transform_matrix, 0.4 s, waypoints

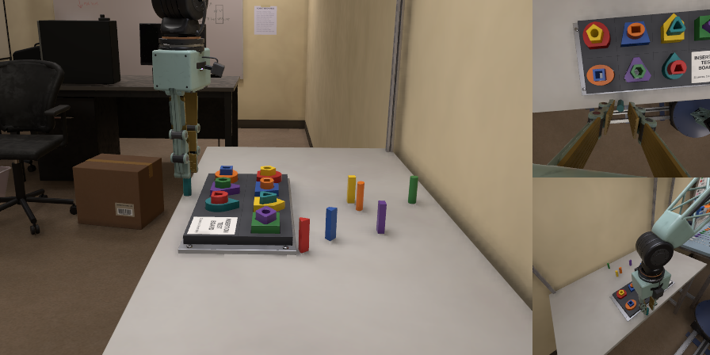R 686 439 71, 0 0 -100, -71 -70 0, 34. Base. Camera 246 -591 378, 51 81 -29, 85 -53 1
matrix: 0.705 -0.709 -0.001 0.686 -0.709 -0.705 -0.001 0.439 0.000 0.001 -1.000 0.071; gripper: 0.034
base: 0.000 0.000 0.000

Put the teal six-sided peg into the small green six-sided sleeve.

matrix: 0.705 -0.709 0.002 0.686 -0.709 -0.705 0.001 0.439 0.001 -0.002 -1.000 0.069; gripper: 0.007
